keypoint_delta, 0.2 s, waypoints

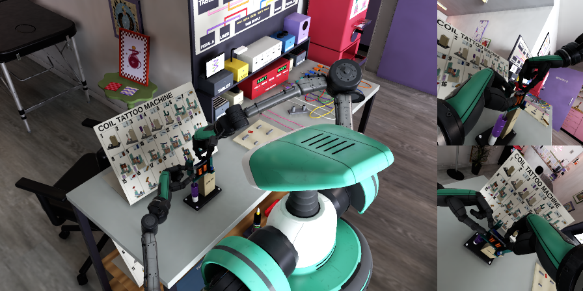R -50 868 969, -3 100 2, -85 -4 52, 0, tips 8 37 125, 22 57 126, 6 44 72, -10 41 65, -21 41 57. L -95 896 920, 79 15 60, 47 49 -73, 1, tips 15 -35 125, 16 -59 125, 7 -44 74, -10 -40 66, -22 -39 60. Base. Camera 1950, 0 65 76, 100 0 0

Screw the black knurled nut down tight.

R500500500t508507498i496494498m500500500r500500499l500500500 L500500500498498503502502497t500500500i500500500m500500500r500500499l500501499 B500500500
